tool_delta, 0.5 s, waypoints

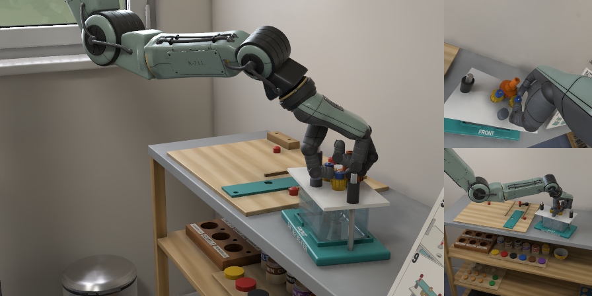R 202 359 1026, 5 100 0, 100 -5 -8, 8, tips 22 36 127, 24 72 130, 8 54 76, -13 52 68. Camera 477, 0 28 96, 100 1 0

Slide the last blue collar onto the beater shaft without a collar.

R500500494500500500505t500497500i500503500m500500500r500500500
